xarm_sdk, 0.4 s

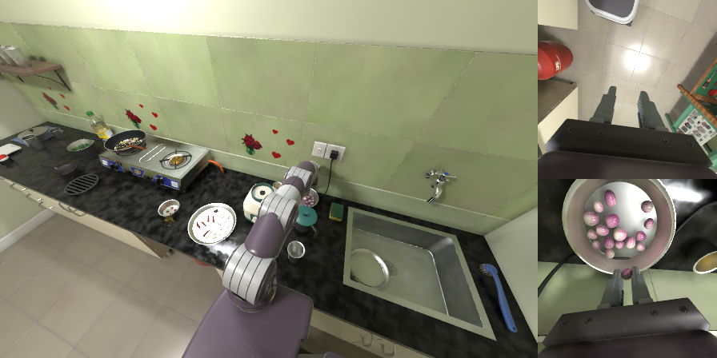R 26 -811 79, 9 -32 -94, 95 33 -2, 18. L 388 220 205, 7 1 -100, -11 99 0, 39. Base. Head -69 46. Camera -30 -79 867, 25 -65 -72, -93 -36 0
right.set_servo_cartesian([25.5, -811.4, 78.8, -179.0, 19.6, 109.3])
right.set_gripper_position(167)
left.set_servo_cartesian([388.5, 220.0, 205.1, 180.0, 4.2, -173.9])
left.set_gripper_position(354)
base.move(0.0, 0.0, 0.0)
head.move(-68.7, 45.7)

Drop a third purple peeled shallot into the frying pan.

right.set_servo_cartesian([55.8, -801.0, 175.2, -171.4, 18.6, 128.7])
right.set_gripper_position(147)
left.set_servo_cartesian([388.4, 220.1, 205.1, 180.0, 4.2, -173.9])
base.move(-0.2, 0.0, 0.0)
head.move(-68.6, 45.7)
